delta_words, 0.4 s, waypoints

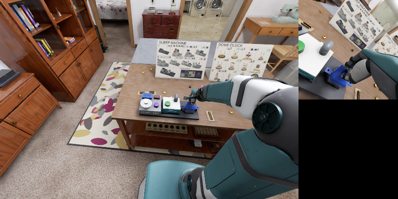R 268 560 451, 0 100 -1, 22 1 97, 9, tips 16 32 124, 24 56 126, 6 56 125. Base. Head 7 50. Camera 653, 0 76 65, 100 0 0

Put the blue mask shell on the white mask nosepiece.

R down 16 away 2 tipnear 1 ccw 1 close 9t501512497i498494498m500494498 B500500500 E501500
